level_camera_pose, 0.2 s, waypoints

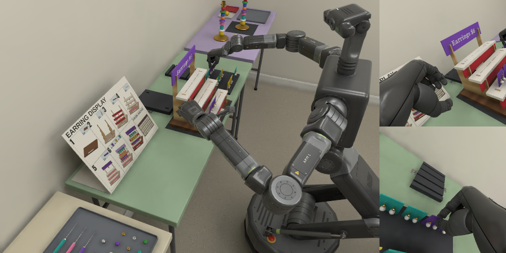R 129 904 1577, -17 98 7, -85 -18 49, 0, tips 14 39 124, 17 51 125, 7 44 70, -10 40 63, -21 40 56. L 15 753 933, -5 82 56, 54 50 -68, 30, tips 15 -25 125, 21 -70 126, 4 -69 125, -13 -70 121, -28 -72 109. Base. Camera 977, 0 66 75, 100 0 0
R532726644483598507415482549000t500500500i500500500m500500500r500500500l500500500 L504688483495582556554550432030t500500500i500500500m500500500r500500500l500500500 B500500500

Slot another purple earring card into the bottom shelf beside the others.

R535711644483598507415482549000t502511496i501490497m500500499r500500498l500500498 L504688483495582556554550432031i500500499
